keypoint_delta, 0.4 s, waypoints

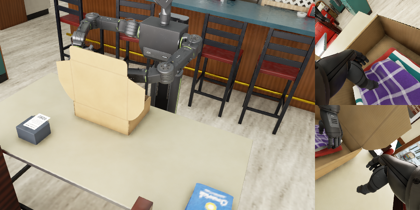R -414 843 1488, 1 100 0, -17 0 -99, 59, tips 13 4 105, 17 75 105, 3 75 106, -10 75 103, -23 76 91. L -228 951 1368, 18 98 -8, 88 -20 -43, 60, tips 13 -3 104, 18 -76 105, 3 -76 105, -11 -76 102, -22 -75 92. Base. Camera 1031, 5 58 82, 100 -9 0

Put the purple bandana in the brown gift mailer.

R501500500499499495501499504t500500500i500500500m500500500r500500500l500500500 L535430490485513523465495503t500500500i500499499m500500500r500500500l499497499 B500501500
